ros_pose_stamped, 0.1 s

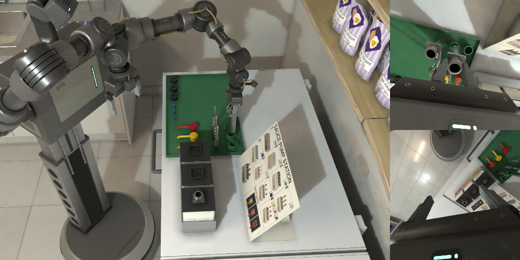R 314 49 542, 0 0 -100, 0 100 0, 110. L 477 543 206, 1 1 -100, 62 -79 0, 33. Base. Camera 1050 -587 1434, -39 55 -74, 82 58 0
right_pose: {position: {x: 0.3137, y: 0.0489, z: 0.5422}, orientation: {x: 0.000, y: -1.000, z: 0.000, w: 0.000}}
right_gripper: {position: 0.1100}
left_pose: {position: {x: 0.4766, y: 0.5430, z: 0.2057}, orientation: {x: -0.945, y: -0.326, z: -0.004, w: 0.001}}
left_gripper: {position: 0.0325}
base: {forward: 0.0000, left: 0.0000, turn_left: 0.000}

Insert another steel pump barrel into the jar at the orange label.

right_pose: {position: {x: 0.3130, y: 0.0483, z: 0.5424}, orientation: {x: 0.000, y: -1.000, z: 0.000, w: 0.000}}
left_pose: {position: {x: 0.4791, y: 0.5239, z: 0.2559}, orientation: {x: -0.945, y: -0.327, z: -0.002, w: 0.002}}
left_gripper: {position: 0.0276}
base: {forward: -0.0001, left: 0.0000, turn_left: 0.000}
